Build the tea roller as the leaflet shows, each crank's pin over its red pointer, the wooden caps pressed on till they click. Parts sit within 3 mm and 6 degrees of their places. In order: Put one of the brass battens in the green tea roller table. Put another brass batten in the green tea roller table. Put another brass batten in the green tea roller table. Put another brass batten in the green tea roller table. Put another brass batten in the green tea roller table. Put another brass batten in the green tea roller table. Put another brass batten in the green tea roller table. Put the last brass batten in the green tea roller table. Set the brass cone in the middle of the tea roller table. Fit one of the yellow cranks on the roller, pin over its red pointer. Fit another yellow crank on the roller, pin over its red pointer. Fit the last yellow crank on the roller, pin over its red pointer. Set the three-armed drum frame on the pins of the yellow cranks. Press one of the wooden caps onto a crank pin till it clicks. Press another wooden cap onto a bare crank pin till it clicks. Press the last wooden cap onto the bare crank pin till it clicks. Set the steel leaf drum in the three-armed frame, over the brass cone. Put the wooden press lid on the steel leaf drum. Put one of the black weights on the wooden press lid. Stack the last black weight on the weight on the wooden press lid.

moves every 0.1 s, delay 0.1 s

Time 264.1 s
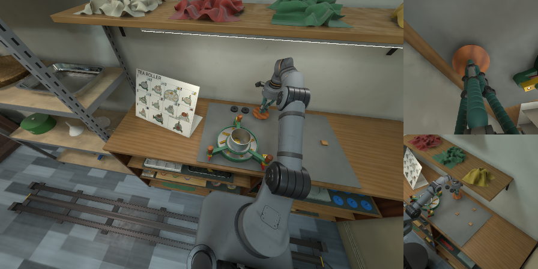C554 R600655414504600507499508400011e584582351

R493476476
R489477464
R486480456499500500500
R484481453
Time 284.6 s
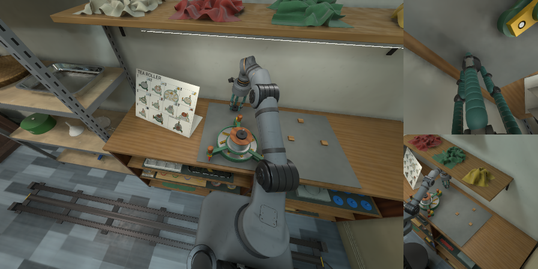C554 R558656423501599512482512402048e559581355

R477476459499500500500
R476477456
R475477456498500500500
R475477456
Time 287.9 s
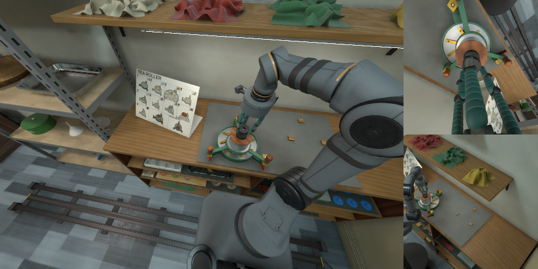C554 R549619348502599512482512402048e574540286

R500505500
R500504500
R500504500
R500505500
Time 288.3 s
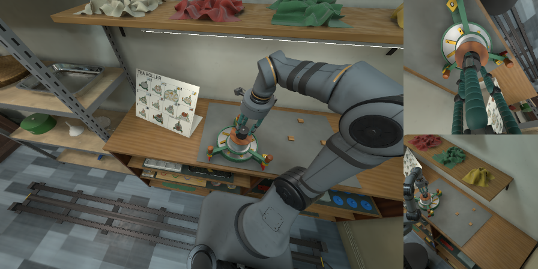C554 R549622348502599512482512402048e574540286

R500505500
R500505500
R500505499
R500505499
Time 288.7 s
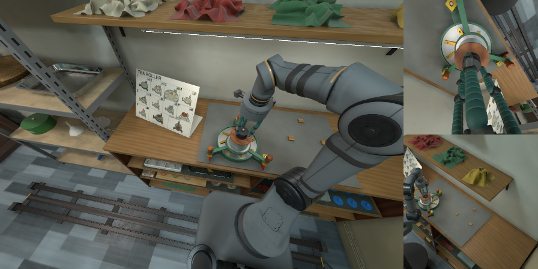C554 R549624348502599512482512402048e574540287

R500504500
R500502500
hold
hold
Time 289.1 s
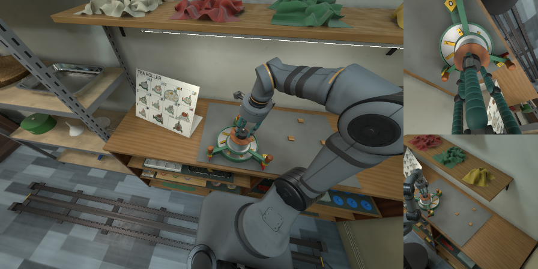C554 R549625348501599512482512402048e574540287

hold
R499501499
hold
R499501499500500500510
R499501500500500500508
hold
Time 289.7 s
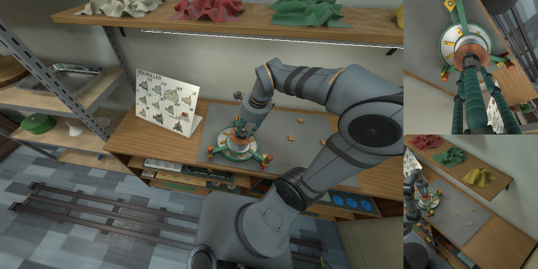C554 R549626347501599512482512402053e574540287

R500500500
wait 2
R500493499
R499486498
R495478498
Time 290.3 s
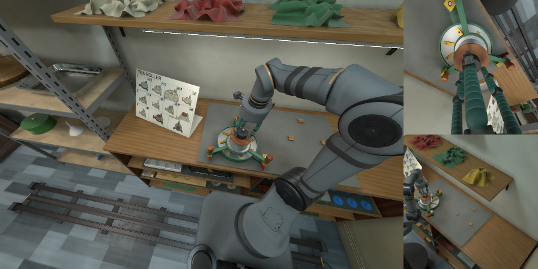C554 R549625347501599512482512402057e574540286

R489473498500500500540
R477474498499500500540
R466478498499500500540
R460481499500500500540
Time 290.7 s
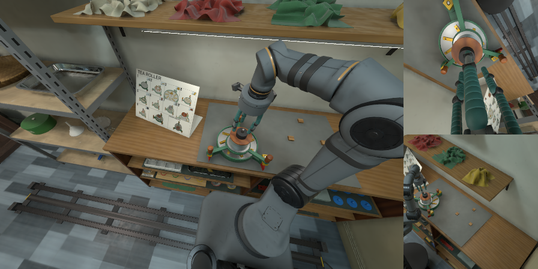C554 R544614346501599512482512402062e573540287

R461483499500500500540
R466485498500500500540
R473488499500500500540
R481491499500500500532
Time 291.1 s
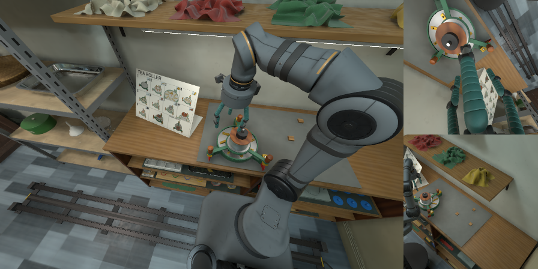C554 R528606346501599512482512402096e565540292

R487494500
R492497500
R496498500
hold
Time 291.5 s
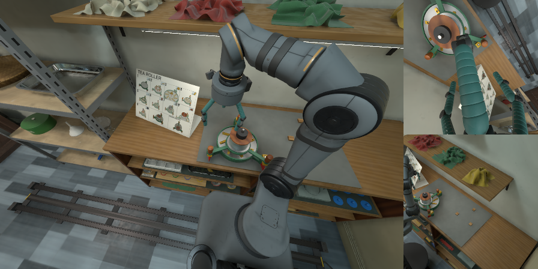C554 R521603345502599512482512402128e561540295

R500500500
hold
hold
hold
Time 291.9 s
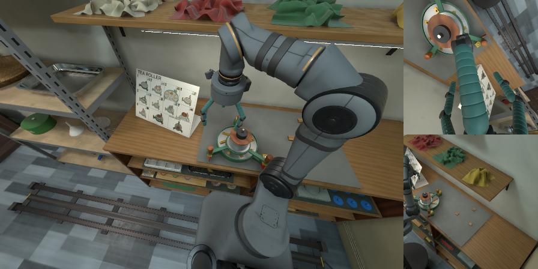C554 R521603345501599512482512402128e560540295

hold
hold
hold
hold
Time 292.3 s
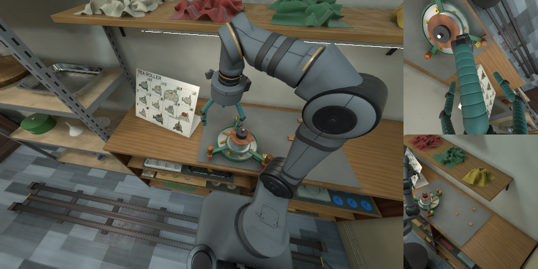C554 R521603345501599512482512402128e561540295

done
